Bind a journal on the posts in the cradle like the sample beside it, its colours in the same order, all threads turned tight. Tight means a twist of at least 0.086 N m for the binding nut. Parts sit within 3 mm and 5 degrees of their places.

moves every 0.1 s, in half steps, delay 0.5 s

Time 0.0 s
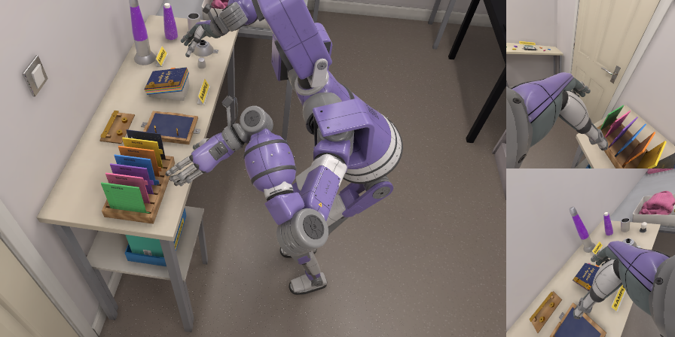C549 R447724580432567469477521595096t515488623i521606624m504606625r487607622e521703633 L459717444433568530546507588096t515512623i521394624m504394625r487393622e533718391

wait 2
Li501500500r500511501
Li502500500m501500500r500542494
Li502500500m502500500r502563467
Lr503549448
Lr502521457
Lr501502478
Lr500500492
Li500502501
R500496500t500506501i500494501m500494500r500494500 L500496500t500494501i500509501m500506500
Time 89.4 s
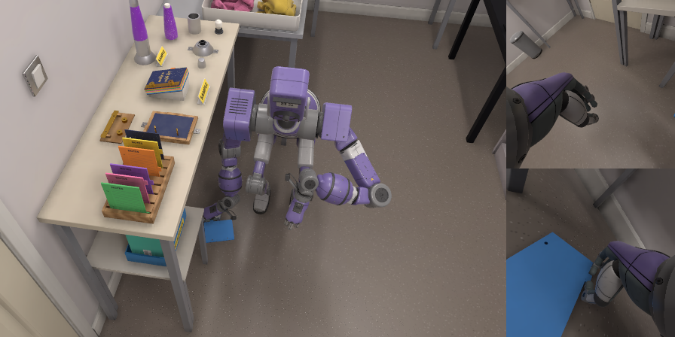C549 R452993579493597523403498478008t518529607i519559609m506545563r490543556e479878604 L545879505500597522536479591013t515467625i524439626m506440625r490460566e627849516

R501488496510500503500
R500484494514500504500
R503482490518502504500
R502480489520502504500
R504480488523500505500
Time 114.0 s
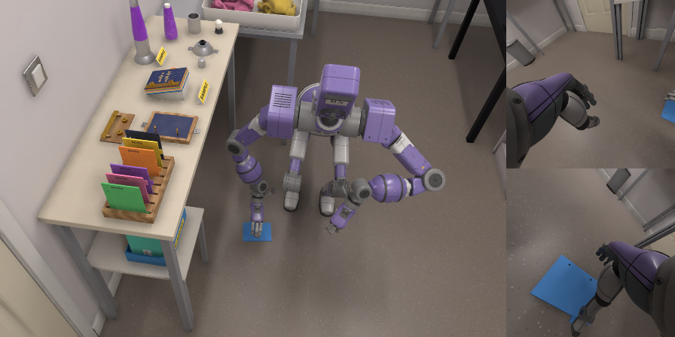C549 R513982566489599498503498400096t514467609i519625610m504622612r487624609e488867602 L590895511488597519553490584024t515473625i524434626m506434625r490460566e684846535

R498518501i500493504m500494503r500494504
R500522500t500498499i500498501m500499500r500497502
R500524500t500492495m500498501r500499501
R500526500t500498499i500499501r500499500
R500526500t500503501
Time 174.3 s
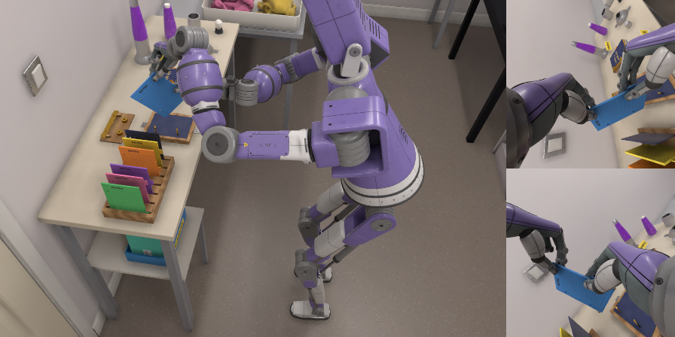C549 R445724526408520467464485592000t515539624i518553626m504552624r487549623e538742576 L431709521445581480531497405001t514462625i521445625m505447625r490456555e485706449

Lt501503500i502497501m500496500r500501505
Li502500500r500501505
Lr500501505
L507492502i501500500r500501504
L514482504r500501503
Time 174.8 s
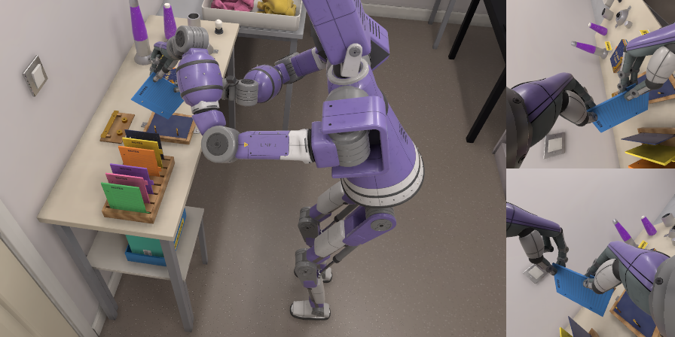C549 R445724526408520467464485592000t517539624i521553626m504551624r487547622e538742576 L431709520445581480531497405011t514466624i521440625m506441625r490457558e485706449

R500504506495500498500t501531484i498476488m500495497r501495497 L519474500501504502500
R498512513489498493500 L523478492501508504500
R497520522481496488500e512490521 L517498469504516505500
R494526532475496483500e515486526 L508520449505524509500
R493532536471496478500e519486530 L500540432506530513500e511552397
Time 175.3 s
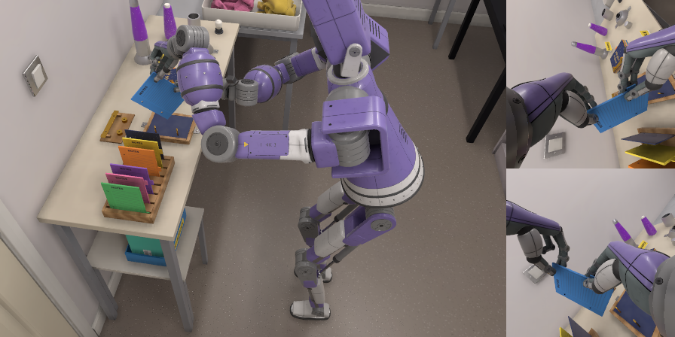C549 R445724526408520467464485592000t517539624i521553626m504551624r488547622e538742576 L433707521445581480531497405013t514468625i523439625m506439625r490459565e485706449

R494534538469496477500e522484528 L497550425506532513500
R495536540467496478500e523482530 L496564421506534513500
R493534541467496478500t500532483m501496498 L496570421506534513500
R494536538469496477500 L496578425506532513500
R493534541469494477500 L494582428506530513500
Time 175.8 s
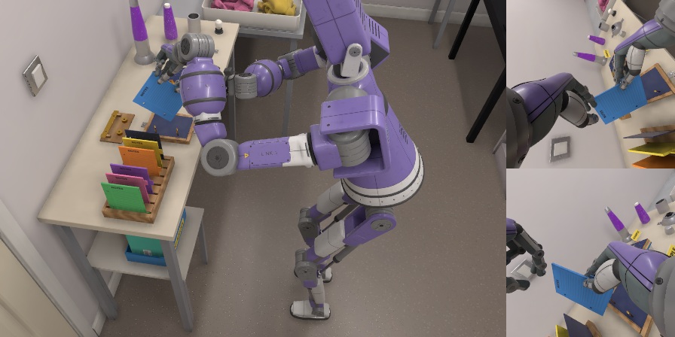C549 R443731533412526460461509591000t517539624i521553626m503551624r487547621e541740581 L436709510436577495512503401013t514468625i523439625m506439625r490460566e486712435

R493536541469494477500 L494582441506526511500
R493536541469496477500 L495576460504518507500
R493536536469496477500 L497572480501510504500
R493536530469496477500 L497564492
R492538526469494477500e501480515 L499550498
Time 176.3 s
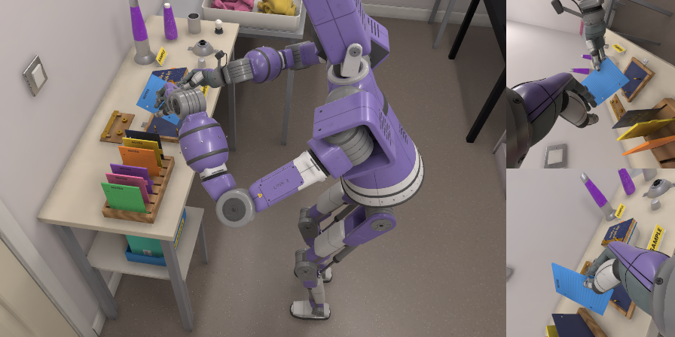C549 R442740543420530448462543582000t517539624i521553626m504551624r487547622e547735589 L435729492429568519482508402013t514468625i523439625m506439625r490460566e499727408

R490538520469494477500t499531484m500496499r502494497e495482510 L500532500
R489538518467496478500 L500516500
R491538518467496478500
R491540516469494477500
R491540516471494478500
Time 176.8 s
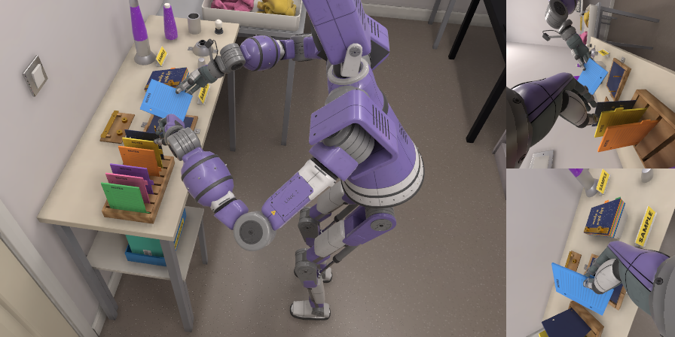C549 R440750550429529436471571564000t517539624i521553626m504551624r487548622e549730593 L434744488429566524475509404013t514468625i523439625m506439625r490460566e507734401

R493538511475496483500
R496538508481498488500
R498532505
R499522503497500497500
R500510500
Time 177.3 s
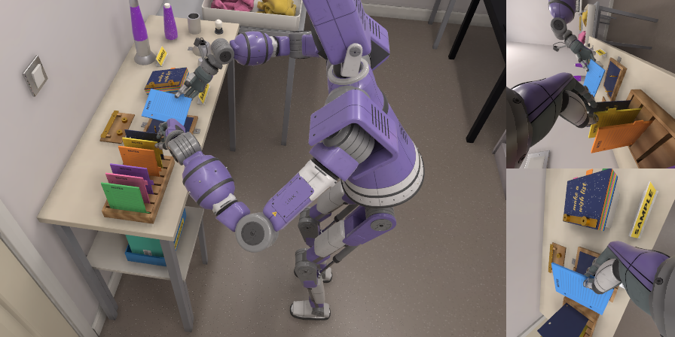C549 R438760554437523425485590540000t517539624i521553626m504551625r488548622e546729593 L434746488429566524476509403013t514468625i523439625m506439625r490460566e508734401

hold
hold
R500500500
L501502502
R501504502502500499500t498531484i497475488m501496498r501494497 L497506503
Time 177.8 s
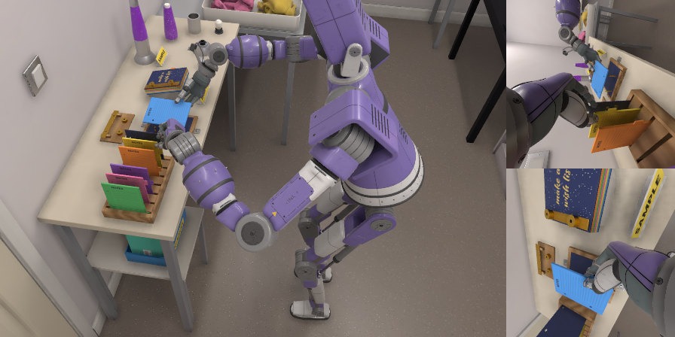C549 R437766555439521424490594534000t517539624i521553626m504551625r488548622e545732590 L434746488429566524475509403013t514468625i523439625m506439625r490460566e508734401

R501510502503500497500 L491510503
R500512500503498497500 L483516506
R500512500503498497500 L480518509t501496500i500503500m500502500
R500512500505500496500 L482516508t501494500i500505500m500505500
R500510500 L487512506t500494500i500505500
R500510500504500501500 L494508502t500495500i500506500m500505500
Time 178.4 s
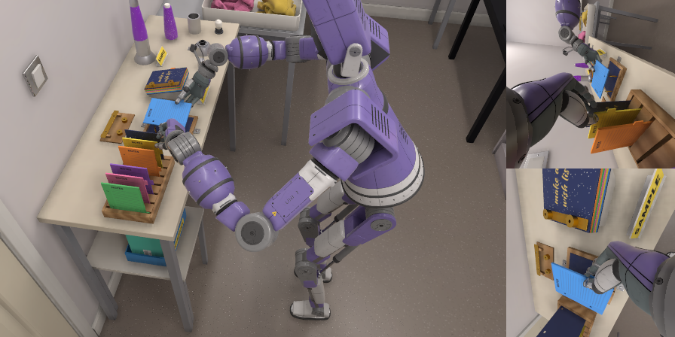C549 R437767555439522424490593535000t516539624i521553626m504551625r488548622e544732590 L433747488429566524475509403013t514468625i523439625m506439625r490460566e507734402

R500512500506500500500 Lt500495500i500506500m500505500
R500512500 Lt501494498i500503499m500502499
R499510498504500499500 Lt502480492i498508496m499507496r500500498
Lt504469484i496514493m499513492r500500497
R500502500 Lt505467482i496517492m499516491r500500497
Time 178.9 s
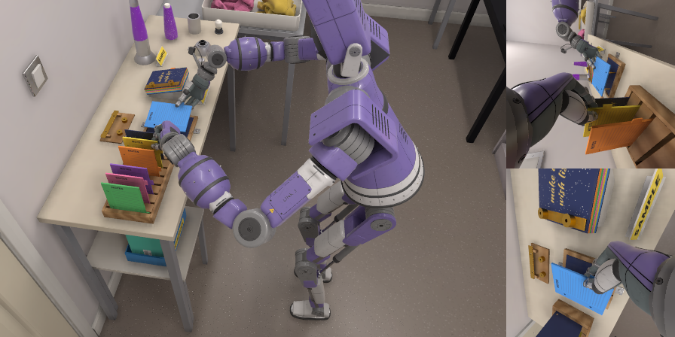C549 R437771555440527424492592539000t516539624i522553626m504551625r488548622e543732589 L429750490429566524475509403002t515462625i524445626m506444626r490460566e506735405

L500500500t505467482i496518491m499517490r500500497
Lt505468483r500500497
R500500500502500499500t498524489i498481491m500498499r500495497 L500498500i493517492r500500497
R499498498509502495500t499508497i499493498m500499500r500498499 L500492500m500516491r500499497
R499496496514506491500t500499500i501500500m500501500r500501500 L500482500
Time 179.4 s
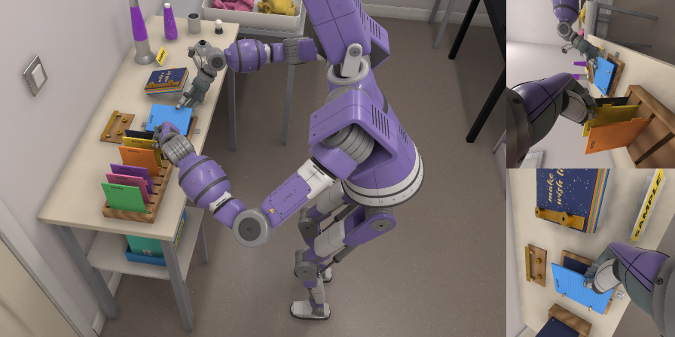C549 R437772555440529425493591541000t516539624i522553626m504551625r488548622e543733589 L429751490429566524476509403000t515459624i524445626m506445625r490459563e506735405

R499494496517508488500t500499500i501501500m500501500r501502500 L500460500i493518491r500499497
R501496497517508488500t500499500i500501500m500502500r501503500 L500442500
R503496503513504494500t500499500i500502500m500503500r500503500 L502416499
R507500508507502496500t499495500i500507500m500506500r500507500 L504398499t507467483r500499499
R514500516505502496500t499495500i500509498m500506500r500508500 L506386500
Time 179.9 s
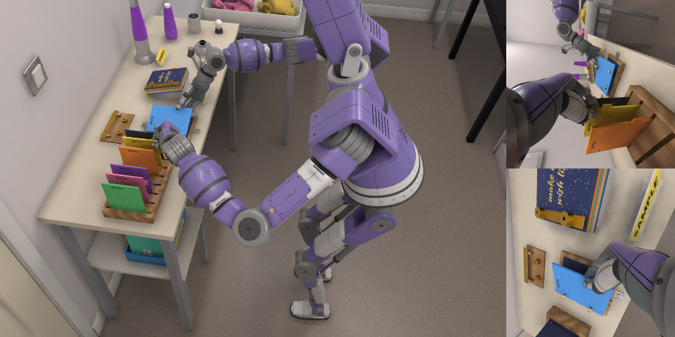C549 R437772555440537429498588547002t517537624i521554627m504552625r488549622e542732589 L429748490429566524476509403000t514459624i526446625m504446625r490458558e506735405

R520498523t499497500i500505498m500505500r500508500 L506380500501500497500
R526490525504502499500t499500500i500501499r499505500 L506386506501498496500
R527476524504500499500i500498500 L505398513499494492500
R532460519504500499500e526470531 L502430529501488485500t504467483i501520491m501513492
R536446513505500502500t500497500i500503500m500504500r500505500 L499456540502482480500
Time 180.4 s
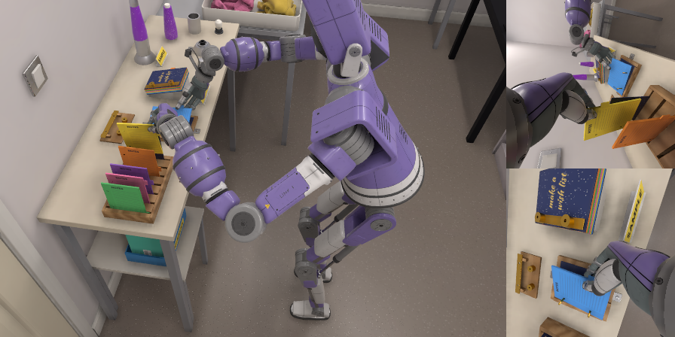C549 R439772556440546435504583555012t516533624i521561626m504558625r488556622e540730589 L430726490429566524476509403000t515459624i518445625m504447625r490457556e499726405

R537442502511500509500t500496500m500505500 L497472552502478474500
R535446490516498516500 L497478554501478472500
R530452481522498522500 L496482556503476472500t501467482i497518492
R528458476526498525500 L495486553503476472500
R526462472526496527500 L497496552501476472500
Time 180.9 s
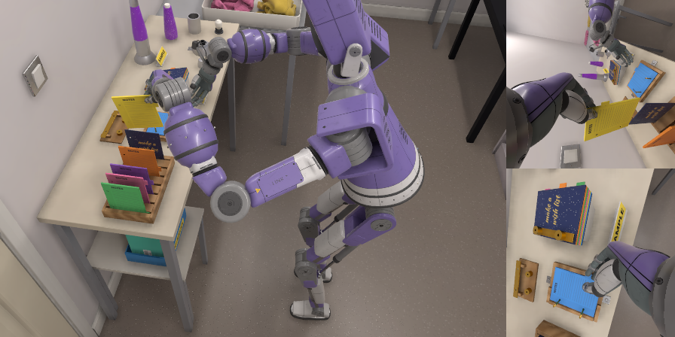C549 R446764562439549437505581558015t515532624i521562625m504562625r487562622e547724596 L431705495435573519485512402000t517459624i522446625m509447625r490457556e490713413

R528462471526496527500 L496504550501476472500
R527462474526498527500 L495514548501476472500
R526462472527498529500 L494520544503478472500
R524460471527496529500e515530488 L492524545504478473500
R521462468526496527500e511552475 L493524541502478476500
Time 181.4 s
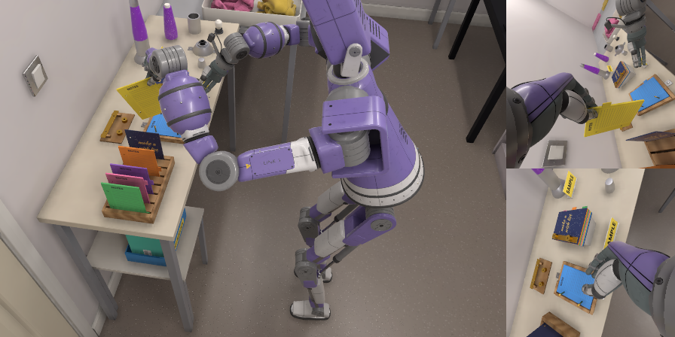C549 R454752558431548446489567573022t515529624i521565625m504566625r488566622e555720601 L431701509453588508510514401000t516459624i522446626m509446625r490457556e484704430

R508464468526498527500e500564464 L496518531500484483500
R496462463529498528500e488560458 L498510520501490489500
R486462458528498526500e473548458 L498504507501496496500
R480464454526498527500e466536461 L501502502501498497500
R476464453527498529500e462530462 L500502500
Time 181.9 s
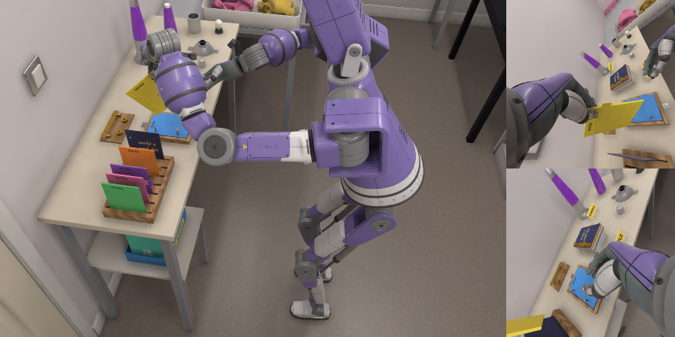C549 R461742551421541455473543586022t515529624i521565625m504566625r488566622e559726599 L430707520476597502533510406000t516459624i522446626m509446625r490457556e483700444

R476464455527498529500
R477464457526498527500
R479468463523498524500
R484474472517498519500 Lt501467483i497517492m496515491
R489484480513498513500
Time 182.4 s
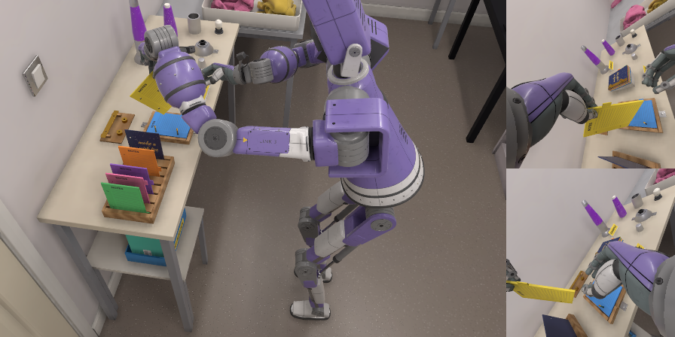C549 R457731540413531462464512593022t515529624i521565625m504566625r488566622e552738589 L430708523482598502538509408000t516459624i522446626m509446625r490457556e484699447

R496492489506500506500 Li499519491
R499496496 Li502521490m499513493
hold
Lt501467483i497515493m499515492
Li496513494
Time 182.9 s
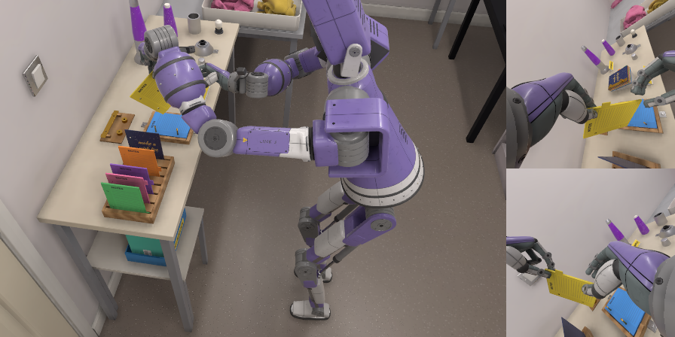C549 R452723531408520466463487592022t515529624i521565625m504566625r488566622e546742582 L430708523481598502538509408000t515459624i517445625m506447624r490457556e484699447

R494502500500498500500
R485504501503496501500
R477504501505494502500e492488509 Lt504467483i497515493m502515492
R471504502507494502500e489486510
R466504501509492501500
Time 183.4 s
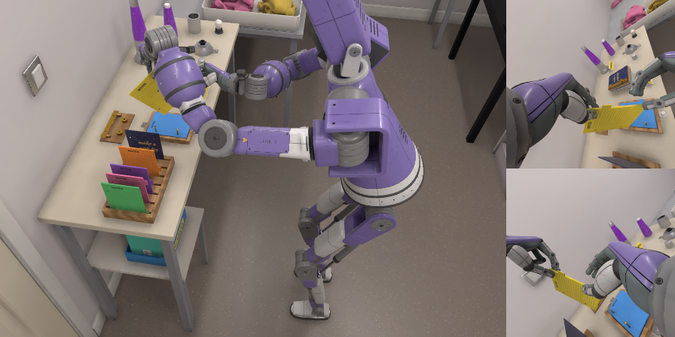C549 R452723531408520466463486592022t515529624i521565625m504566625r488566622e545742581 L430708523481598502538509408000t513460624i524446625m503446625r490457556e484699447

R466504501509492501500t500502500i500498500m500498500r500497500
R475504500507494502500t500504500i500496500m500496500r500495500
R481504500505496502500t500504500i500496500m500496500r500495500
Rt500504500i500495500m500496500r500495500
Rt500498500i500495500m500496500r500495500
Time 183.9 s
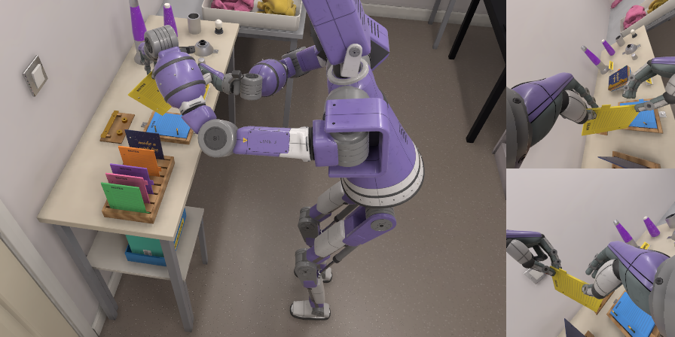C549 R446724531410520462459481589022t515529624i521565625m504566625r488566622e543740583 L430708523481598502538509408000t513460624i524446625m502446625r490457556e483699447

Ri500495500m500496500r500495500
Ri500495500m500496500r500495500
Ri500495500m500496500r500495500 Li495516493
Ri500495500m500496500r500496500 Lt503474488i497512494m503512493
Rm500495500 Lt501491497i501505498m501504498
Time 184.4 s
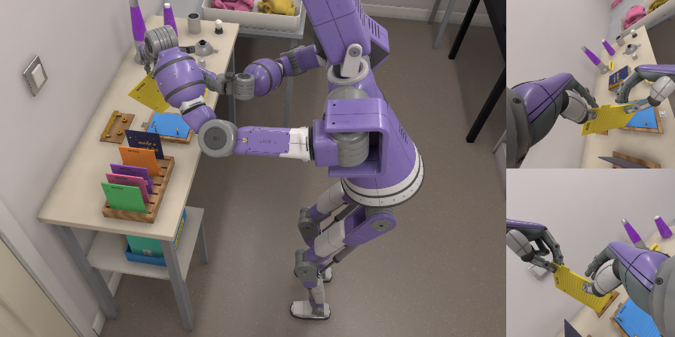C549 R442725531411521460456477587013t515532624i521559625m504560625r488558622e542739583 L430708523481598502538509408000t513460624i524446625m502446625r490457556e483699447

Rt500501500m500498500 Lt501501500i503501500m500499500
Rt500510498i499495498m500499499 Lt500501500i501499500
Rt500503500i500499500m500498500 Lt500501500i500498500m499498500
Rt500504499i500498499m500499500r500498500 Lt500501500i500498500m499498500
Rt501515495i499490495m500496498r500496500 Lt501505500i500495500m500495500r500501502
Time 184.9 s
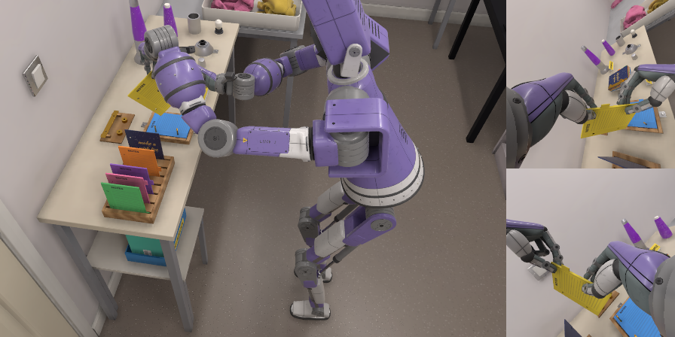C549 R442725531411521460456477587008t515529624i521551626m504553625r488551622e542739583 L430708523481598502538509408000t513460624i524446625m502446625r490457556e483699447

Rt503528489i498483492m500494496 Lm502495500r500501505
Rt504532485i498481490m500492495r501494497 Lt501503500i499497500m503497500r500501506
Rt505524489i498484492m501493496 Lt501501500m504499500r500501506
Rt503515494i499490496m501493497r500498499 L500498500r500501505
Rt504515494 L502490499m502500500
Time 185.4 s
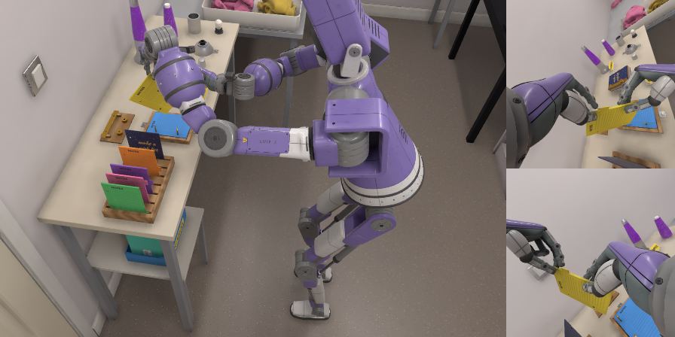C549 R442725531411521460456477587001t515534624i521549625m504551624r487550622e542739583 L430708523481598502538509408007t513464625i525442626m501442625r490458556e483699447

R498500501497500499500t504517493i498488494m501491496 L504478499
R499504504494498496500t504519492i496488494m502490496r500499500 L507468489499502503500r500500501
R499508511491498492500t505520492i497487494m502489496 L509466476498506507500
R500518517483500487500t505521491i498486493m501488495 L506484449499512515500
R497526522477500482500t505522490i497485493 L504506425499516522500
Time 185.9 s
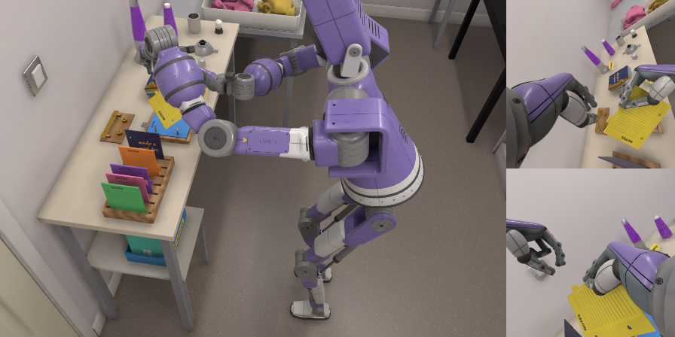C549 R442725531411521460456477587000t514542621i523545624m503552625r488545620e542739583 L430708523481598502538509408013t514467625i524439625m506439625r490459565e483698447

R497530528474498479500t505524489m499487493r501498499e512484521 L499526405500520523500
R496530531471498478500e513478525 L499534399498522526500
R496530533469498477500t506525489i497486493m501487493 L498542395497524528500
R498532530471498476500t507525488m504486493 L498542397497524528500
R498532530471498476500t507525488i497485492 L498548397498524526500
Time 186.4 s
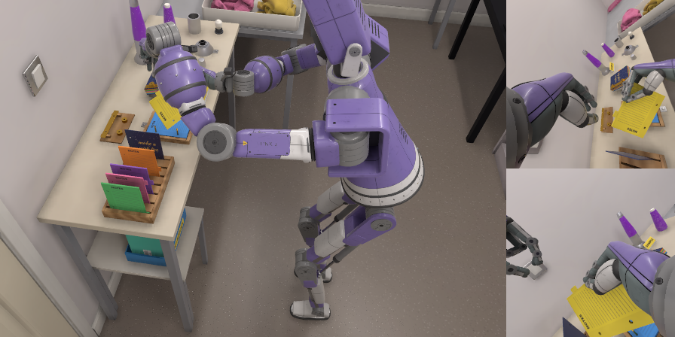C549 R441728534413524457454492589000t513541622i521545624m506552627r487545621e544738585 L431703513472596502530511405013t514467625i524439625m506439625r490459566e483700438

R496532531471498476500t507526487m504485492 L498552397498522526500
R496532533471498478500m502484491 L496556396498522526500
R496532533471498478500t507527486i497485492 L495560394497524528500
R498532530471498476500t507528485i497484491 L498562395497524528500
R497532528471498476500m501483490e502474518 L498564401496522527500
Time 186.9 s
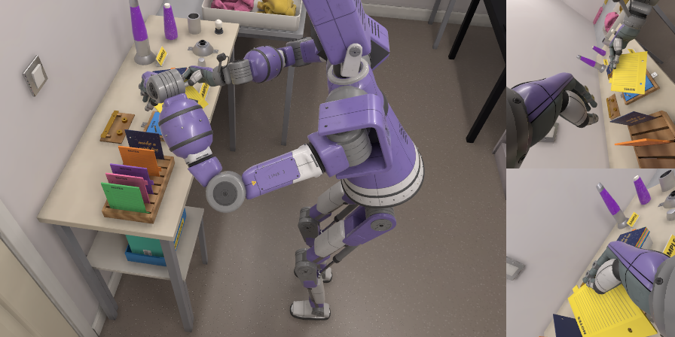C549 R440738543420528447455529584000t512542622i521543623m503552627r488545621e548733590 L430714483448585511503515401013t514467625i524439625m506439625r490459566e491715411

R496532525471498476500 L496564421499518522500
R494536521471498476500 L497568442499512515500
R493534515471498476500 L498566471499506509500
R494536513471498476500 L498564488
R495534510471498476500 L500548500
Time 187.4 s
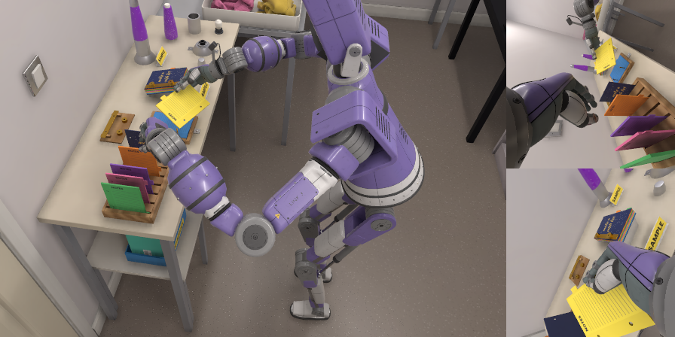C549 R440745549426529439461555573000t512543622i521543623m504552627r488545621e550728595 L429727460433571520482511402013t514467625i524439625m506439625r490459566e509724389

R495534510471498476500 L500532500
R493536511471498476500r500499499 L500516500
R494536508472498480500m501482490
R496534508478498484500
R498536505485500488500
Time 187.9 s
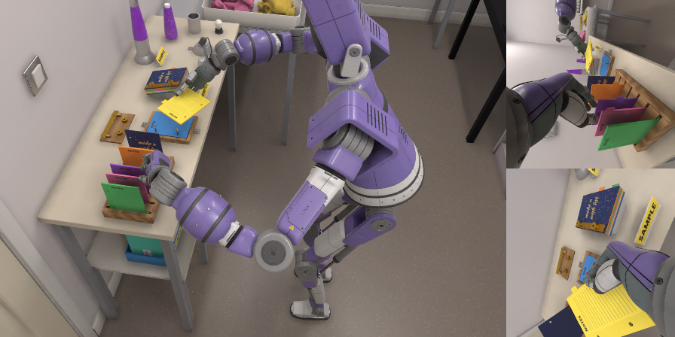C549 R438755553434526429476582552000t512543622i521543623m504552627r488545621e548726596 L428744452429566524476509403013t514467625i524439625m506439625r490459566e517730386

R499530503491500492500
R500522500 L500500500
hold
hold
R500500500m501481489
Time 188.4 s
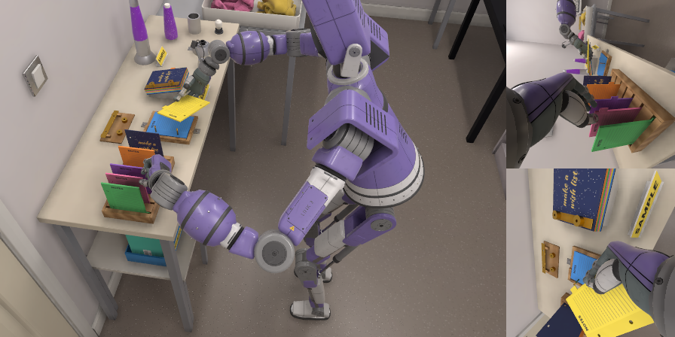C549 R437765555439521424489593535000t512543622i521543623m505553627r487546621e545728593 L428745452429566524476509403013t514467625i524439625m506439625r490459566e518731386

hold
L502500499
Rr501499500 L508494499
L518486496
L532478495498502501500e518482473
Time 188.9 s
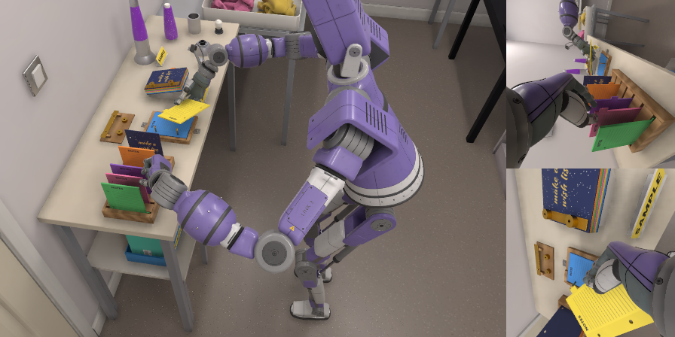C549 R437766555439521424489594534000t512543622i521543623m504553627r487546621e544729592 L428745452429566524476509403013t514467625i524439625m506439625r490459566e518731387

L546472499495506504500t501503500i500498500m500498500
L548478515488512508500t501505500i500495500m500495500
L548490534479516513500
Rm503481488 L545498552472522518500t500502500
L542504560469526519500
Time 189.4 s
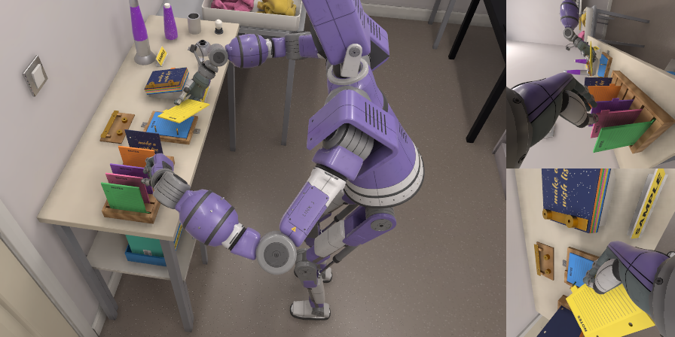C549 R437767555439521424489594534000t512543622i521543623m503552627r488546621e544729592 L432743451429566524475509403013t514467625i524439625m506439625r490459566e520729383

L541508564467528520500
Rr500499500 L541508564467528522500
L542508566467528522500
L541508564467526522500
Rm503481488 L540508562467526522500
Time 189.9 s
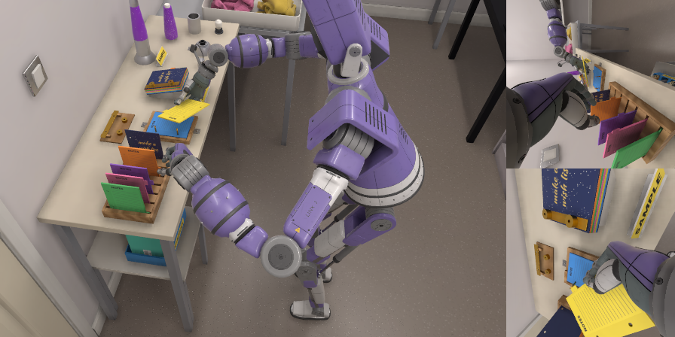C549 R437767555439521424489594534000t512543622i521543623m503552627r488546621e544729592 L444740461425561523460486409022t515472625i524435625m506434625r490459566e520727382

L541508564467528520500
L537510565467528520500
L529512566467528522500
L521518569467528522500
L513520568469526519500
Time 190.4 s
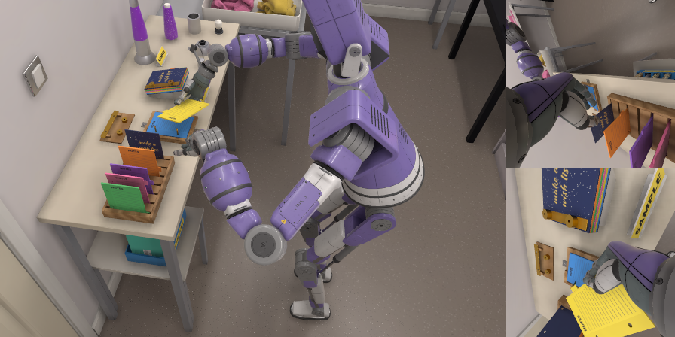C549 R437767555439521424489594534000t512543622i521543623m503552627r488546622e544729592 L454742478419553525447452430022t515472625i524434626m506434625r490459566e511728391

L506524568467526520500
Rm503480488 L504524568467528522500
L505524570467528522500
Rr499500500 L504524568469526521500
L504524566467526522500
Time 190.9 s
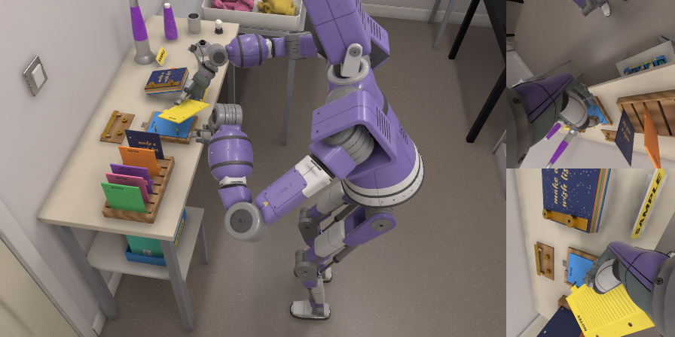C549 R437767555439521424489594534000t512543622i521543623m503552627r488546622e544729592 L461745496417545531445425464022t515472625i524434626m506434625r490459566e499728408

L502524569467528522500
Rm503481489r501496497 L502522567469526519500
L501522563470524519500
Rm503480488r501498499 L496522556474522517500
Rr501500500 L490520546481516513500
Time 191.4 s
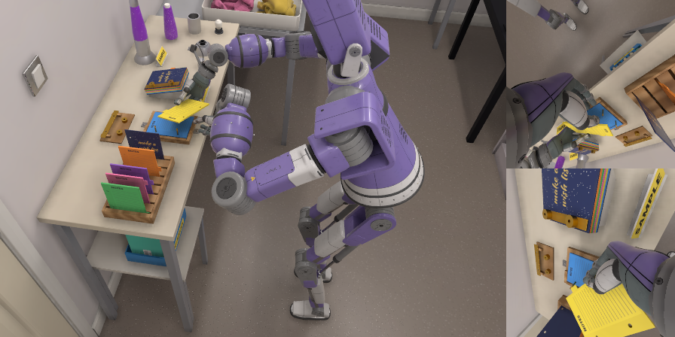C549 R437767555439521424489594534000t512543622i521543623m502552627r487546622e544729592 L462752514417539539458409502022t515472625i524434626m506434625r490459566e492725429

L483516531491508505500
L476514523
L472512518500502500500
Rm503480487 L474510515
L482508510500500500500
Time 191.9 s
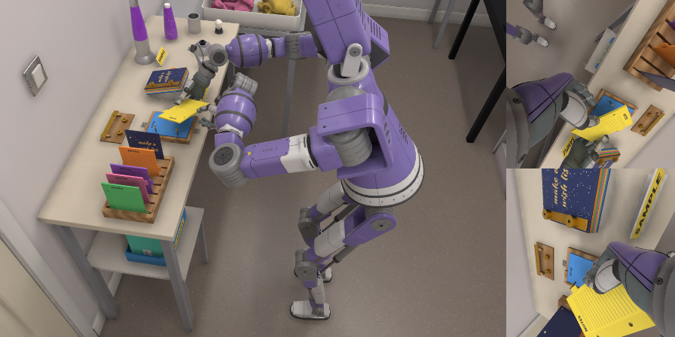C549 R437767555439521424489594534000t512543622i521543623m503552627r488546621e544729592 L461757530419537546476408531022t515472625i524434626m506434625r490459566e490721447

Rm503479487 L489506506t500496500i500503500m500503500
L494502502t500494500i500505500m500505500
Rr499500500 Lt500494500i500505500
Rm503479486 Lt500495500i500506500m500505500
Rt507527486 L500500500t500495500i500506500m500505500
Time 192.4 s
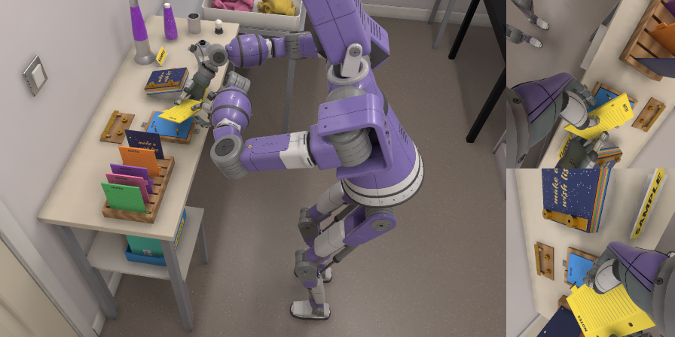C549 R437767555439521424489594534000t512543622i521543623m502552627r488546621e544729592 L455760535420537547477408533022t515471625i524435626m506434625r490459566e491721451

Rm503478486 Lt500495500i500506500m500505500
Lt500495500i500506500m500505500
Lt500499500i500506500m500505500
Li500501499m500505500
Lt501484494i498508496m500505497r500500499
